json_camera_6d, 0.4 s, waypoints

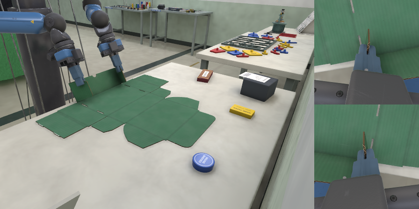R -287 -84 830, 35 92 17, -24 26 -93, 2. L -167 -158 982, 35 92 19, -83 39 -40, 2. Base. Camera 408, 4 -88 -47
{"right": {"position": [-0.287, -0.084, 0.830], "rotation": [0.905, -0.288, -0.311, -0.237, 0.265, -0.935], "gripper": 0.002}, "left": {"position": [-0.167, -0.158, 0.982], "rotation": [0.440, 0.018, -0.898, -0.829, 0.392, -0.398], "gripper": 0.002}, "base": [0.000, 0.000, 0.000]}

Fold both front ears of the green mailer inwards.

{"right": {"position": [-0.292, -0.088, 0.868], "rotation": [0.817, -0.393, 0.423, 0.459, -0.002, -0.888], "gripper": 0.000}, "left": {"position": [-0.202, -0.143, 0.982], "rotation": [-0.250, 0.277, -0.928, -0.904, 0.275, 0.326], "gripper": 0.000}, "base": [0.000, 0.000, 0.000]}
